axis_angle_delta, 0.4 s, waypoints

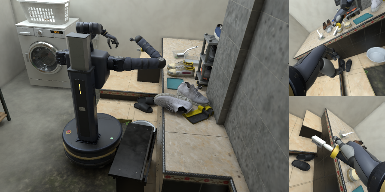R 518 -377 833, 17 -12 -98, 89 -42 20, 0, tips 65 96 79, 22 51 88, 5 47 83, -12 44 78, -29 46 70. L 543 -54 856, -10 -18 -98, -26 95 -14, 34, tips 15 -22 124, 24 -71 126, 7 -71 125, -10 -40 66, -21 -39 60. Base. Camera -1418 -590 1564, 85 9 -53, 14 -99 6

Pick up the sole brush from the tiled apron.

right position: 0.0 0.0 0.0; thumb: 0.0 -0.2 0.1; index: 0.0 -0.1 -0.3; middle: 0.0 -0.1 -0.6; ring: 0.0 0.0 -0.4; little: 0.0 0.0 -0.1
left position: 0.1 0.0 0.0; rotation: -0.19 0.04 0.98 0.2; gripper: 3.4; thumb: 0.0 -0.1 0.0; index: 0.0 0.0 0.0; ring: 0.0 0.0 -0.1; little: -0.1 -0.1 -0.1
base: -1.4 0.0 -1.8
